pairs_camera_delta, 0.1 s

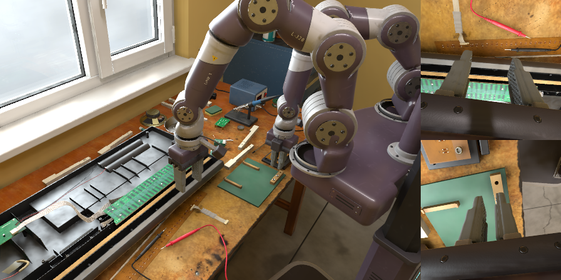R 232 80 1180, -3 82 57, 80 37 -48, 16. L -57 108 903, -3 82 57, -67 41 -63, 50. Base. Camera 1553, 4 -82 -57

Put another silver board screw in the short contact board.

R: position x=-5 y=+17 z=-18 rotation rx=-0.1 ry=-0.7 rz=-0.4 grip=+3 | L: position x=+0 y=+0 z=+0 | base forward=+0 left=+0 turn_left=+0.0
